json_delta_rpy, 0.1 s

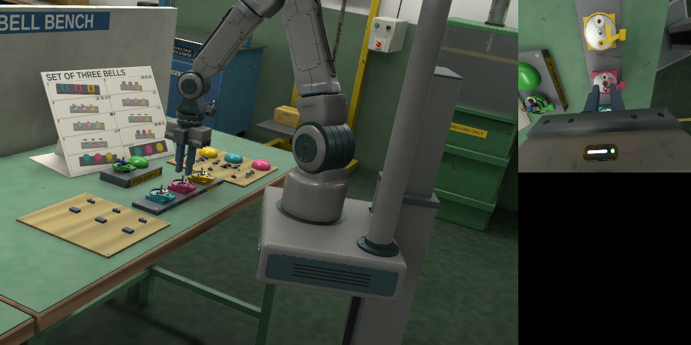R 384 -158 64, 0 0 -100, -91 42 0, 18. Base. Camera 226 1330 595, -2 -95 -32, -99 -3 15

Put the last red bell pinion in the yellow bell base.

{"arm": {"position": {"x": 1.5, "y": -17.0, "z": 4.3}, "rotation": {"roll": 0.0, "pitch": 0.0, "yaw": 0.6}, "grip": 0.19}}
